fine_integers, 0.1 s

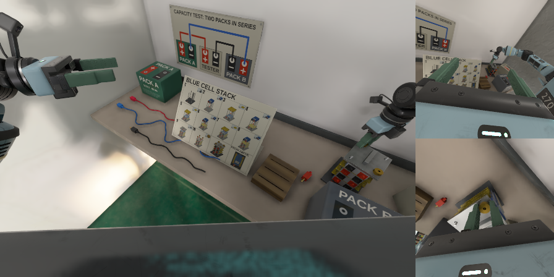R 476 -590 146, 1 0 -100, 25 -97 0, 22. L 455 192 456, 32 -94 -7, -92 -33 23, 110. Base. Camera 95 -3 635, 66 -2 -75, -4 -100 0
47566,-58963,14643,-31158,-4001,-204,2247,45488,19174,45564,15723,-8734,12461,11000,0,0,0

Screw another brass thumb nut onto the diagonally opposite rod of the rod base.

47668,-58874,14643,-31319,-1129,-225,2067,45541,19187,45498,15726,-8728,12449,11000,5,0,5
